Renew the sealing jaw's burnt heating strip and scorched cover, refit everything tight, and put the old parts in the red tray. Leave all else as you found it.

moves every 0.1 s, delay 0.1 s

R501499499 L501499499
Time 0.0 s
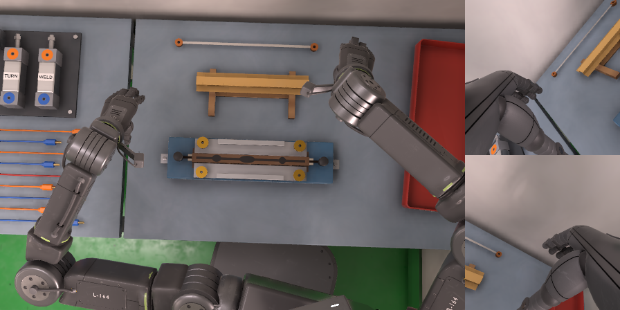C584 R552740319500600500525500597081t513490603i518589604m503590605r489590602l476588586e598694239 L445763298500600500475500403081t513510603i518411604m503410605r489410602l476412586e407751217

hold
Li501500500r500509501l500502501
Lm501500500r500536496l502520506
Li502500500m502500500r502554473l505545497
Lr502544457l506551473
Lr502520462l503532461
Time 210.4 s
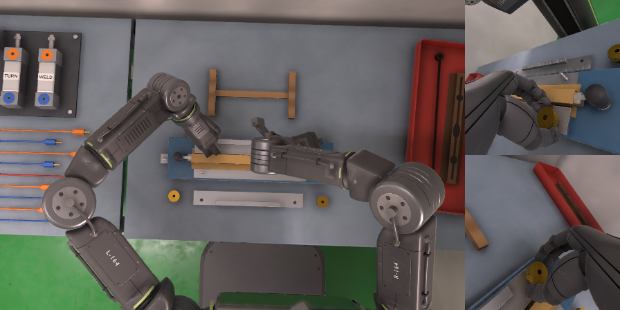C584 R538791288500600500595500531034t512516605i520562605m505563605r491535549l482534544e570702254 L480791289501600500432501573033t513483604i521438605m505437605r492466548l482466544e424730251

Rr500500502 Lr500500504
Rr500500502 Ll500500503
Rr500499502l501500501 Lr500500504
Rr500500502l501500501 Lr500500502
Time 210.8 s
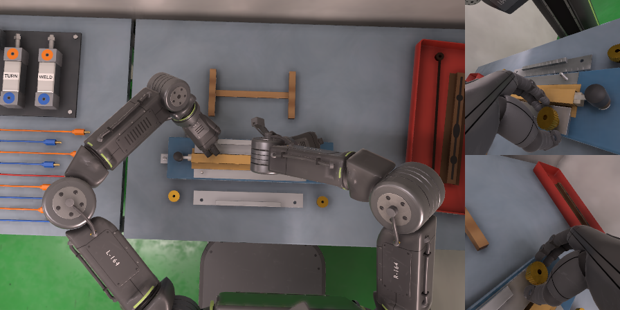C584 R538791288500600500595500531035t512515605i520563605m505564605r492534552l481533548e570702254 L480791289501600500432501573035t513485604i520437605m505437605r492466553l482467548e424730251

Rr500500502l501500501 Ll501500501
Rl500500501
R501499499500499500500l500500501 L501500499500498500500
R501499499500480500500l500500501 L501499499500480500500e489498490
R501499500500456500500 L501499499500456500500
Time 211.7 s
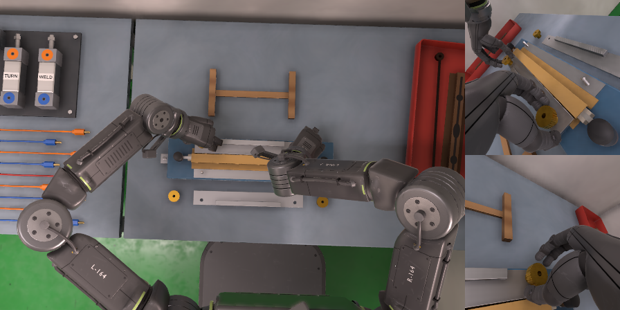C584 R538791288500600499552500585035t512515605i520563605m505564605r492533555l482533550e579699253 L480792289499600500401499512035t513485604i520437605m505437605r492466555l482467550e414730241

R501499498501430501500e580530496 L503498499501431498500e482493470
R501499498501434501500e576535493 L503497498501435498500e488499480
R502499499501437501500e566535490 L504498498501438498500e493511490
R502500500501441501500e553532488 L503498499501441498500e497519501
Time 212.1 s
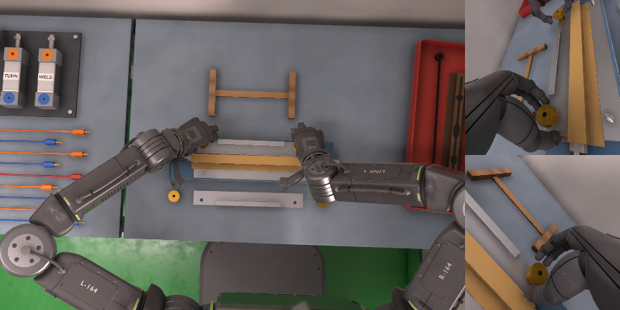C584 R538791287501600499477501597035t512515605i520563605m505564605r492533555l482533550e604706252 L480792289499600499421498439035t513485604i520437605m505437605r492466555l482467550e407728231

R502500500500444501500 L501497501502443499500
R502500500500446501500e520509492 L500497502502445499500
R501499501501449502500e518521497 L500497502502446500500
R500498502501450502500e523546503 L501498501501448500500e525487533
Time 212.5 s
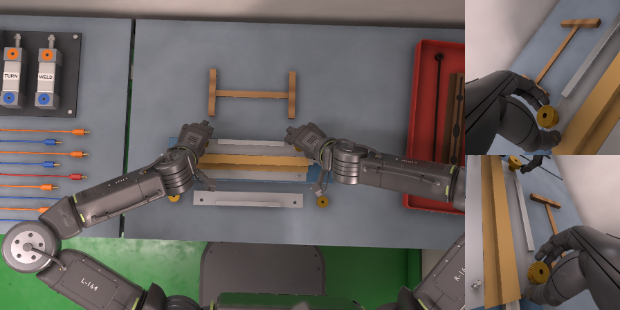C584 R538791287502600498423503564035t512515605i520563605m505564605r492533555l482533550e617713248 L480792289500600499473499404035t513485604i520437605m505437605r492466555l482467550e407732232

R500498502501451502500e521563508 L501499500501449500500e535475536
R502499501500444501500 L502500500500444501500e551454540
R502500499500434501500t500502500i500499500 L501500500500435501500t500499500i500501500e575432541
R501500498500426502500t500505500i500495500m501496500 L499499500500426502500t500495500i500505500m500504500e592425536
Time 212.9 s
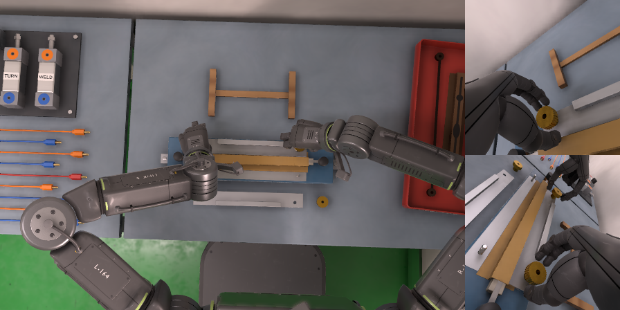C584 R538791288502600500401502512035t512515605i520563605m505564605r492533555l482533550e623729250 L481792289502600499532498405035t513485604i520437605m505437605r492466555l482467550e416725243

R499499498499422503500t500505500e458525530 L497497500500422503500e596434526
R499499498499438503500t500505500i500495500m500496500e459510524 L497496500501437503500i500505500m500504500e577455515
R498499498500462502500t500505500i500499500m500495500 L498496500501461502500t500497500i500499500m500504500e550474506
Lt500497500i500499500m500504500e528485501
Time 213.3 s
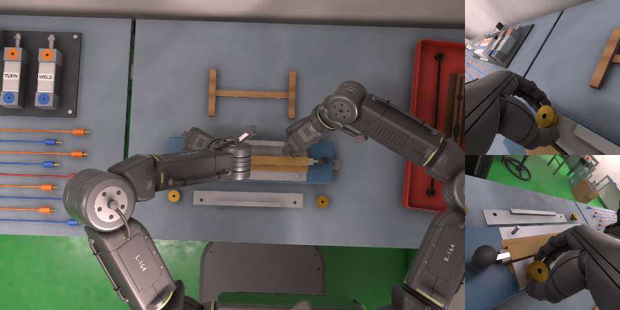C584 R538791288500600500421500438026t513521605i520559606m505559605r492533555l482533550e613739258 L481792289501600500589499454026t513480604i520442605m505441605r492466555l482467550e444705253

Rt500503499i499497499m500499500 L499498499500495501500t500497500m500504500e516490499
R500499499500516499500t502523492i498487497m499492497r500501499l500500499 L500499499500516500500t501489498i499507499m500505499e506486492
R500500499500542499500t505538481i497479493m499484492r500500497l501500498 L499499499500542500500t502475491i498514496m499511495r500500497l500500498
R500499499500563499500t506541477i497478492m499482491 L500499498500563500500t502477492i499512497e453503480
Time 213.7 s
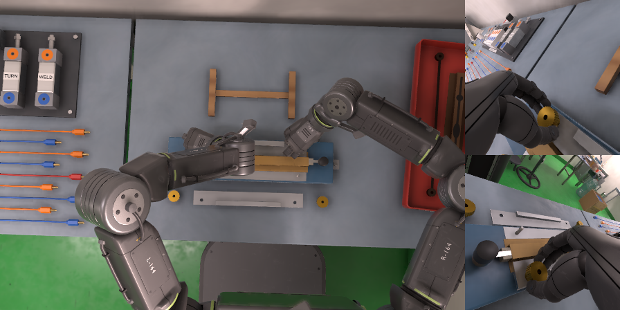C584 R538791288500600500421500439021t512523604i520557605m505556605r492534555l482533549e611738259 L481792290500600500589500454022t513478604i520443605m505444605r492466555l482467550e451700252

R500499499500574500500t506539479i497477491r500500498l501501498 L500499498500574500500t502475491e419532477
R499498499500572501500t505536481i498478491m500483492r500500498l501500498 L500499498501572500500t502473489i499512496m500512495r500500498l501500498e407553473
R499498499501565502500t503533484i500479493m501485494r500500498l500500498e510455481 L500499499501565499500t502472487i498515495m500514494r500500498e413562469
R499498498501557502500t500530487i501482494m502489496r500500498l500500498 L499499500502558500500t502471486i498516494m500515493r500500498l500500498e428562466
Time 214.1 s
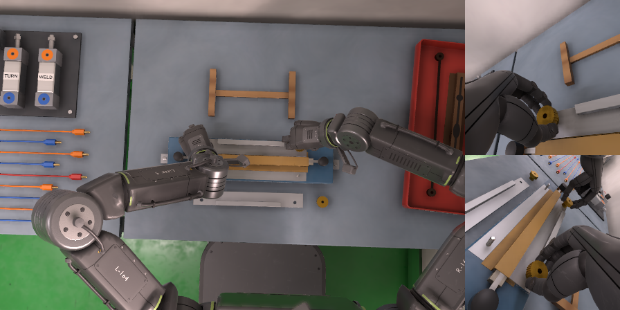C584 R538792288502600500401502513019t515524604i518557605m503554604r492534552l483533547e622730252 L481792289501600499531499405020t514476604i520443605m504443605r492466552l483467547e431705245

R499499497500555502500t498526490i499485496m502492498r500500498l500500498e496478495 L500499500502557500500t502472487r500500498l500500498e442559465
R499499498500556502500t498520493i498489497m501494498r500500498e498503503 L499499500502557499500t502476490i498513496m501513494r500500498e455553465
R499499499501560502500t501513496i498493498m500496498r500501498l500501498 L499499499501559499500t502481493i498509497m501510496r500500498l500500498
R500498501502562501500t505509498i499495499m500496499 L499499499501561499500t502479492i498510497m501511496r500499498e482525481
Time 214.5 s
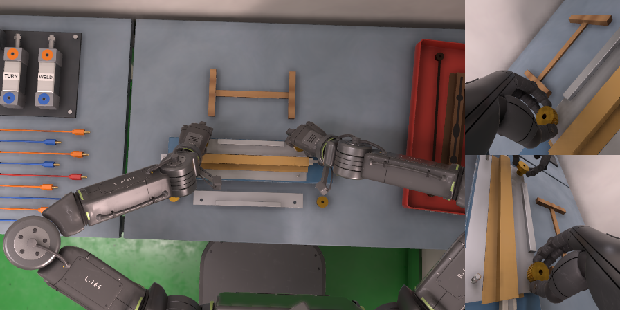C584 R538792287501600498427502569020t508524604i521555605m505557605r492533549l482533545e622721249 L481792289500600499467499406020t513476604i520444605m504444604r492466550l482467545e410724234

R500498501502564501500t506507499i499496499m500497499r500501499e467499521 L500499500502562499500t502477491i498511496m500512495l500499499e491523493
R500499500501566500500t505510498i498494499m500495499r500501499l500501499e450479522 L500499500502564499500t502475490i498513496m500514495l500499499
R500499499501568500500t504517495i498491497m500493497l500501500e430459518 L500499500501568499500t502474489i498514496m500515494r500499499e507521517
R500499499501571499500t504521493i498489497m500491497e412445510 L500498500501572499500t503472487i498515495l500499499
